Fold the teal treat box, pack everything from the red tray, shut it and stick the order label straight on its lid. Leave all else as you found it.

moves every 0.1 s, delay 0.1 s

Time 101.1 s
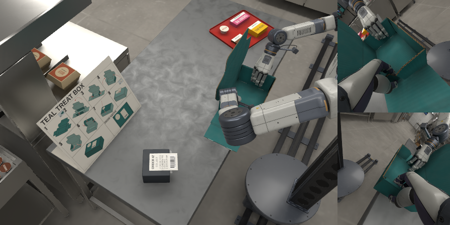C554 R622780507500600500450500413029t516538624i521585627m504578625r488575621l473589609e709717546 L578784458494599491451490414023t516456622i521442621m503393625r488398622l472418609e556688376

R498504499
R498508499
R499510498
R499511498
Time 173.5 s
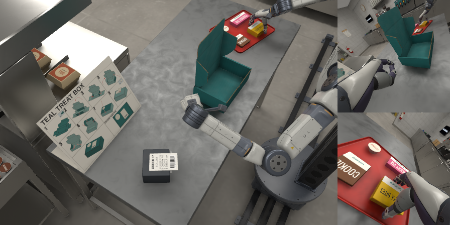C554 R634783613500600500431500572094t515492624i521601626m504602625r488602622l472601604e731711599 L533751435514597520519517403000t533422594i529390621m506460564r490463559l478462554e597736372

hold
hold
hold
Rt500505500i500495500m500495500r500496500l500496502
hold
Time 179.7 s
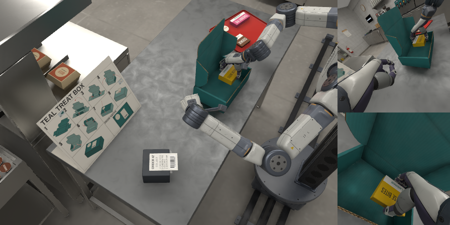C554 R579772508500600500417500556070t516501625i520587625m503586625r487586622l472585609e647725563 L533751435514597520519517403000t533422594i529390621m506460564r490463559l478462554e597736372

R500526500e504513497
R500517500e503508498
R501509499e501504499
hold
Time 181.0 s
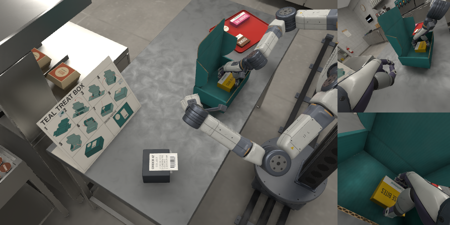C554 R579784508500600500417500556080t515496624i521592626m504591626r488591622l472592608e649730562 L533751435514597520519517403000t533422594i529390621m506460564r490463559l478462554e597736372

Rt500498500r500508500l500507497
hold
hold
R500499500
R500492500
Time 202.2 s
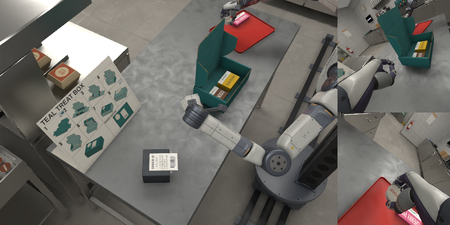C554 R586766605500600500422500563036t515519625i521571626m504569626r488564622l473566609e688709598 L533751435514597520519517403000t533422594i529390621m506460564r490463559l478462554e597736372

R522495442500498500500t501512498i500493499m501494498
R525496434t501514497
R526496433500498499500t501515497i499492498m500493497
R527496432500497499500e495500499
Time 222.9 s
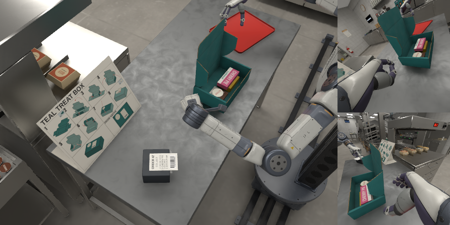C554 R583733559500580440402488483074t515502625i521592625m504592626r487592622l472594608e686714596 L533751435514597520519517403000t533422594i529390621m506460564r490463559l478462554e597736372

Lt490562531i494503502m499470554r499490546l501502529
Lt487574518i494504502m499447552r497454560l498477551
Lt486559503m499439530r498429544l491438543
Lm499461507l493434517
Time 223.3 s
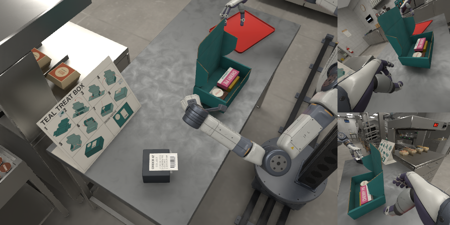C554 R583733558500580440402488483074t515502625i521592625m504592626r487592622l472594608e686714596 L533751435514597520519517403050t524479627i523393624m505435618r489453607l478464587e597736372

Lm500481500r500473499l498462497
Lr500491498l501487494
Ll500494497
R500499500 L500499500
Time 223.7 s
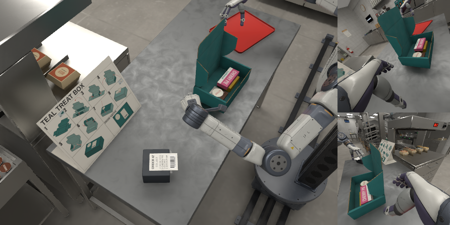C554 R583733558500580440402488483074t515502625i521592625m504592626r487592622l472594608e686714596 L533751435514597520519517403096t515512623i521394624m504394626r488395622l473401605e597736372

R500494500e501492501 L500494500e500494500
R500486500e501484501 L500486500l500498499e500486500
R501481500e501480500 L500481500e500480500
R501483500e501483500 L501483500e500482500
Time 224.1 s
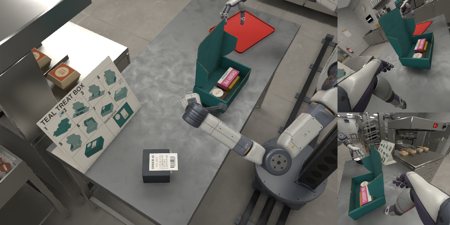C554 R583730559500580440402488483074t515502625i521592625m504592626r487592622l472594608e686711597 L533748435514597520519517403096t515512623i521394624m504394626r488393622l472396602e597734372

R500491500 L500491500e500490500
hold
hold
hold
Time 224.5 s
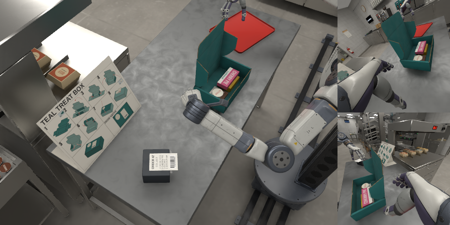C554 R583726558500580440402488483074t515502625i521592625m504592626r487592622l472594608e686706596 L533743435514597520519517403096t515512623i521394624m504394626r488393622l472396602e597729372

hold
R501507500i500498500m500498500r500498500l500498501 L498497507500500497500t500496501i500502501m500502500r500502500l500502501
R500514499t500503500m500499500 L494495516500501494500t500484501i500512501m500512499r500512500l500509505
R495518495t501515500i500492500m500496499r500498500 L488493529501501488500t500484501l500508504
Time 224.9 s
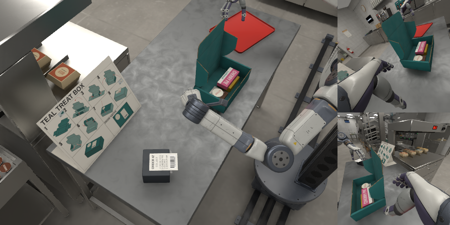C554 R583727558500580440402487483074t515502625i521591625m504591626r487592622l472593608e687707596 L533743436515597520519517403096t515511623i521395624m504394626r488394622l472396603e596729373

R489516488t500503500i500498500m500499500 L483490540502502484500i500512500m500511500r500511500l500507503
R482511478t501514499i500492500m500494499 L479487549502502480500i500504500r500504500l501505502
R478505470t500494499i500503500m500501500 L479484555501502478500i500501500m500501500r500505500l500502501
R481501473m500501500 L487486554501502481500i500502500m500503500
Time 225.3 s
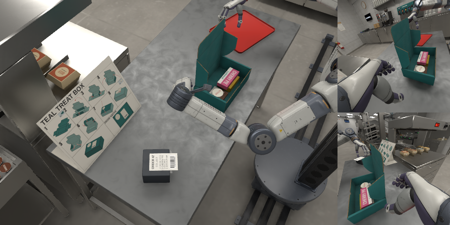C554 R579733553501580440402488483060t515511625i521585626m504588625r487590622l472592608e683710594 L527739452537590522520515403071t515495624i521409626m504408625r488407622l473408608e583725392

R487500480 L497489550501502487500i500502500
R494499490500501501500 L510494544500501493500
L518497537500500497500
R501500499 L519499528
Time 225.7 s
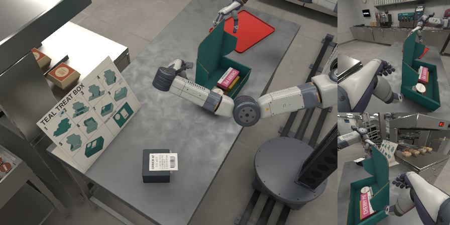C554 R573733545500580440402488483068t515505624i521589625m504589625r487590622l472592608e677710591 L525734473556580522520512403069t515495624i521411626m504411625r488410622l472408608e575718413

L513500519
L506500509
L502501503
hold
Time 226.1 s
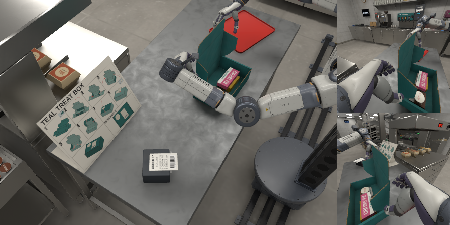C554 R573734544500580440402487484068t515505624i521589625m504589625r487590622l472592608e677711592 L531734482556580522520512403069t515495624i521411626m504411625r488410622l472408608e576723415

hold
R495500493500497500500e490498496 L505500507501503500500
R490500485500493500500e482499491 L511500514501506500500
R487500477500490500500e476499487 L516500519501509501500
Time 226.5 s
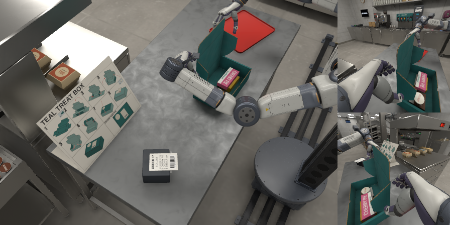C554 R572733542501580440403487481068t515505624i521589625m504589625r487590622l472592608e676710591 L532733484557579521518513402069t515495624i521411626m504411625r488410622l472408608e576723416

R487500474501490502500 L519501520501510503500
R494501476503492505500 L520502513503509505500
R503502481505494507500 L519503503505506506500
R511504485506496509500 L518503495507503508500
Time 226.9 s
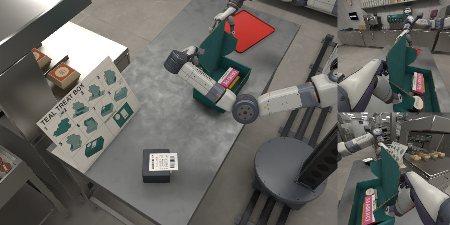C554 R569734533506581442407484468069t515504624i521589625m504589625r487590622l472592608e667711586 L540734490555582516504516401070t515496624i521411626m504411625r488410622l472408608e577725420

R514506488505498510500 L517505491508502508500
R515508490503499510500 L515508489509502507500
R515509490502498510500t500500501 L514510489509502505500
R514510490502497510500i501500500 L513511490508502505500
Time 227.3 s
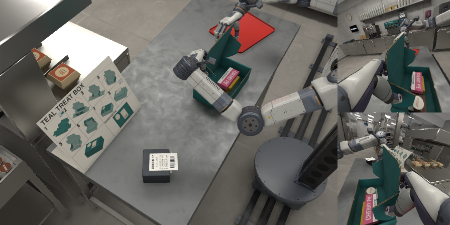C554 R574737528495585448411473464070t515504624i521589625m504589625r487590622l472592608e673714588 L546737487546585524499528404070t515496624i521411625m504411625r488410622l472408608e582733412

R514511491503497510500t500501501 L513511490508503505500
R513511491503497509500t500501500 L513511491508503505500
R511511492502497507500t500503500i500498500m500499500r500494500l500494501e512507503 L511511492507503504500
R506507496501499504500t500506500i500495500m500498500 L506507496504502503500
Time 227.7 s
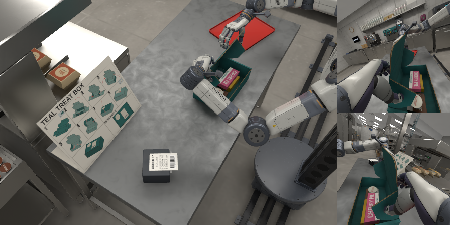C554 R579741524486586450417462459070t515504625i521590625m504589625r487590622l472591609e680719590 L551741483540586532493538408070t515496624i521410625m504411625r488410622l472408608e588741405

Li500502500
Rt500506500i500495500m500498500r500497500l500498500
Ri500495500m500497500
R500500499500499500500t500504500i500495500r500497500l500498500
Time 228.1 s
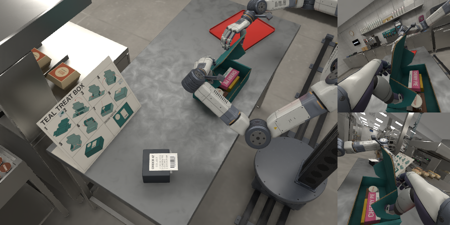C554 R580742524484586451418460458064t515509625i521588625m504586625r488583622l472585610e682720591 L552742483539586534491540409070t515496624i521411625m504411625r488410622l472408608e590743404

Rm500497500r500497500l500498500
Rt500502500r500497500l500497500
Rt500500499
R501501499 L501501499t499499501
R504505497501499503500t500499500i500497500 L504505497502502501500
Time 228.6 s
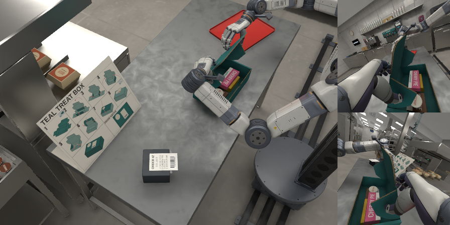C554 R580742524484585451419460458061t515509624i521587625m504583625r488579622l472581610e682720591 L552742483539586534491540409070t515496624i521411625m504411625r488410622l472408608e590743404

R508510494502498507500m500501500 L507510494505503503500
R511516492503496510500 L511515492508504506500t501500500i500502500r500504500l500503501
R512520491505495511500 L512519491509506509500t501495500i500504500m500502500r500506500l500506501
R511522491507493511500i500499500 L511521493508508510500t501494500
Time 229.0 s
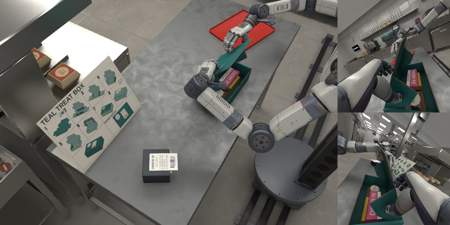C554 R584747521477585453425453453062t515508625i521586625m504584625r488579622l472581610e685723591 L556747480535585539484547413069t515496625i521412625m504411625r488413622l472410609e594746401

R508521493510490509500 L509519495505510511500t500494500
R505517495512488505500t499500500 L507516497500511513500t499495500i500504501m500502500r500503500l500502500
R503512496514488501500 L504511499496512514500i500504501m500503500l500502500
R502509496516489499500t500501500i500498501m500499500 L503509499494511514500t500496500i500504500l500502500
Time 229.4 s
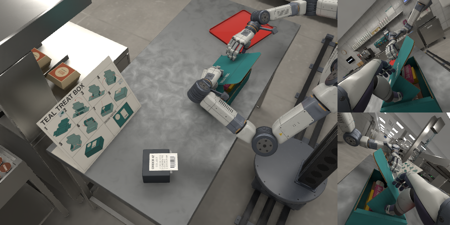C554 R587755519473588462438454436062t515507625i521586625m504584625r488579622l472581610e687728589 L559755478526589538463546419062t515491625i521414626m504413625r488417622l472416610e597749399

R503508497516490498500t500498500i500502501m500505500r500510500l500506500 L504508498493510514500r500502500l500502500
R503507497515492498500t501497500i500504500l500510499 L504507498494508513500t500499500r500502500
R502506498512494499500 L503506498495506511500m500502500r500503500l500502500
R501504499507497499500 L502504499497504507500t500503500i500497500m500496500r500491500l500492499
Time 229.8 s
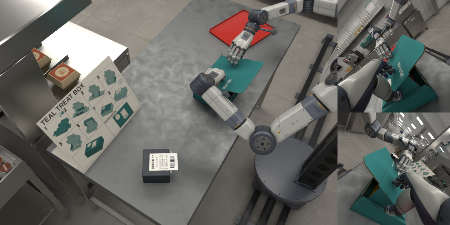C554 R588758518479595479447471420068t515506625i521589625m504588625r488588622l472589609e681723589 L560758477512595527445529422058t515489625i521416625m505415625r488420622l472418610e595747399

R500501500l500501500e497494501 Lt500506499i500495500l500490499
R500500500501500500500 Li501495500
Ri500499500 Li501496500
hold
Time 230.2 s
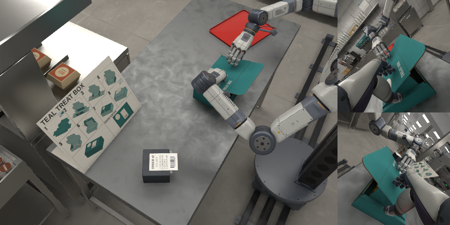C554 R588759518479596483449474418070t515505625i521590625m504589625r488589622l472591609e679721589 L560759477509596525442526423068t515494624i521411625m504412625r488411622l472408608e595746398

hold
Li500501500
Ri501499501
R501501499
Ri501498501
Ri501498500
hold
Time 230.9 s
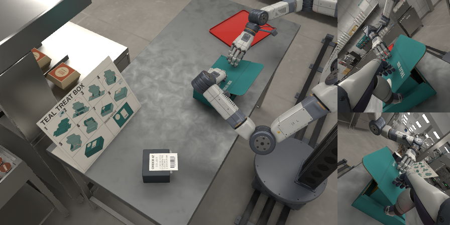C554 R588759518479596483449474418069t515504625i521589626m504589625r488589622l472591609e679721589 L560759477509596525442526423069t515495624i521411625m504412625r488411622l472408608e595746398

hold
R501493501t500488500i501512500m500513500r500513500l500509496 Lt500510500i500491500m500490500r500491500l500493497
R502485502t500483498i501519498m500518500r500514500l500513494
R501477501500504500500 Lt500507500
R501475498500509499500i500505499r500507500 Li500497500
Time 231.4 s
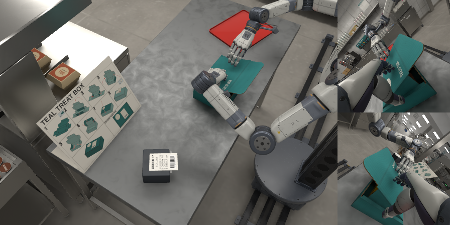C554 R589755519479596483448474418096t515491624i522604625m504603625r487601622l472601604e679720589 L560759477509596525442526423086t515504624i521403626m504403625r488403622l472402606e595746398

R498479492499516498500i499500500
R495484485499523498500r500503500
R493485479499528497500e484507490
R492484475499533497500e475516481 Li500500499
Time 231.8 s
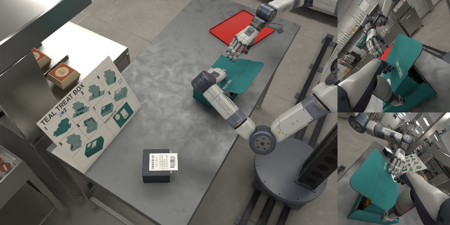C554 R588747515478597488428476435096t515488623i521606624m504606625r487607622l472604602e678715591 L560758477509596525442526423088t515504624i521401626m504402625r488402622l472402605e595746398

R491485473498536497500e466516473 Li500501499
R491484470498538498500
R493490465499538497500
R495496462499537497500e446499450
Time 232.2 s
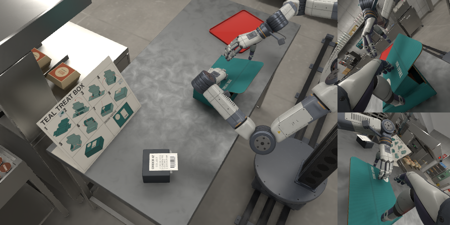C554 R585740503478598497404478480096t515488623i521606624m504606625r487607622l472604602e664721580 L560758477509596525442526423088t515504624i521401624m504402625r488402622l472402605e595746398

R497500462499533497500e451496447 Li501502501
R498502467500529498500
R501506474500521498500
R503512481500513498500e485500473 Li500503501
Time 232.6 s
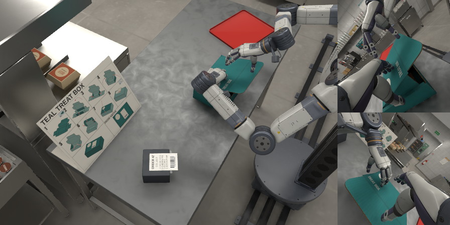C554 R584740489482598504405481525096t515488623i521606624m504606625r487607622l472604602e646721559 L560759477509596525442526423088t515504624i521400625m504402625r488402622l472402605e595746398

R505521489500506499500e493494491
R506528494e498494500 L500500500i500503501
R506532496e502504501 L500494500i501500500
R505532496e504510499 L499487501i500499500
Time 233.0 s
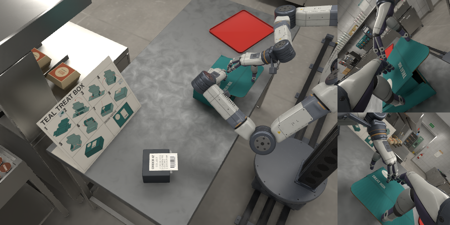C554 R586749485483598505407482533096t515487622i521606624m504606625r487607622l472604602e642720552 L560758477509596525442526423087t515504624i521403626m504402625r488402622l472402605e595746398

R504529497e505513498 L497485507498499500500
R502525498500500500500t500501500 L494489516495499499500
R501522500 L489498530492499499500
R501518500 L483504543489498499500
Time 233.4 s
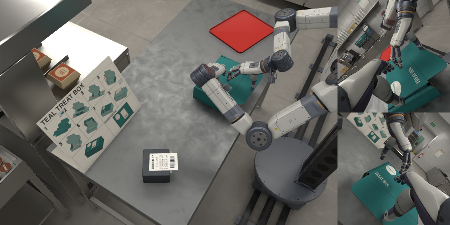C554 R587761483483598505407483533096t515487622i521606624m504606625r487607622l472604602e644725552 L558754481510597521443522421087t515504624i521402626m504402625r488402622l472402605e591744402

R501512501 L481508551487497499500
Rt500502500 L480509555486497500500
Rt500503500 L481510550487498500500
Rt500504501 L484510543489498500500
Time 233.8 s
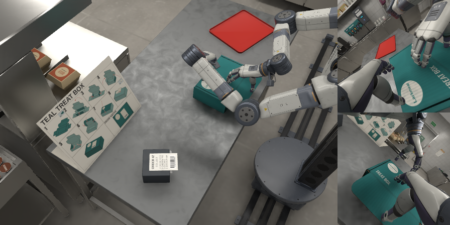C554 R588765483484598505407483533096t516488622i521606624m504606625r487607622l472604602e645728552 L550757502511599502446508416087t515504624i521402626m504402625r488402622l472402605e583736424

L489516530492498501500
L494524518496499501500
L499531506498500501500
Rt500503501 L502532500
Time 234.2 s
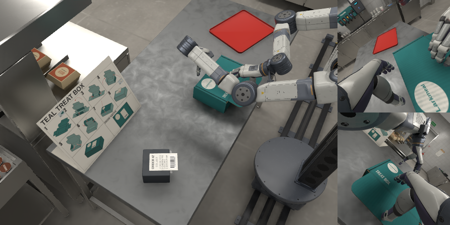C554 R588765484484599505407483533096t516490623i521606624m504606625r487607622l472604602e645728552 L546765512512599492447499415087t515504624i521402626m504402625r488402622l472402605e581728441

L505525496
Rt500502500 L507515495
L506506495
hold
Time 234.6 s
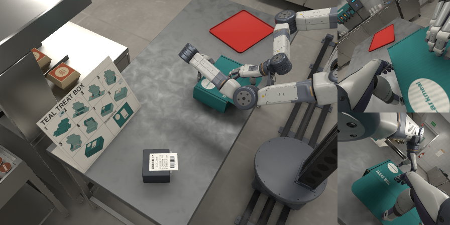C554 R588765483484599505407483533096t516490623i521606624m504606625r487607622l472604602e645728552 L548774511511599491447499415087t515504624i521402626m504402625r488402622l472402605e583732440

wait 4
Li501500500
Lt501500500i502500499
Rt499502501
hold
